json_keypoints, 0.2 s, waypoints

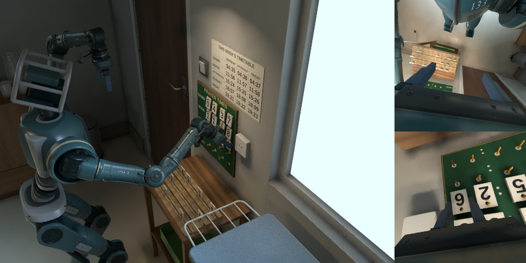R 736 -251 960, 71 -2 -70, 3 100 0, 39. L 285 47 1265, 0 0 -100, 0 100 0, 110. Camera -58 -1370 1930, 41 73 -55, 86 -50 -2
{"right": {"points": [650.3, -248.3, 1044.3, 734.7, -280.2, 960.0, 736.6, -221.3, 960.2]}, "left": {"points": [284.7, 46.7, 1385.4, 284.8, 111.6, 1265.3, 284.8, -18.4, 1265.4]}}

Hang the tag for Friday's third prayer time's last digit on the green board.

{"right": {"points": [650.5, -247.9, 1044.2, 735.3, -275.3, 960.1, 736.9, -225.4, 960.3]}, "left": {"points": [284.5, 46.7, 1385.4, 284.6, 111.5, 1265.4, 284.6, -18.5, 1265.5]}}
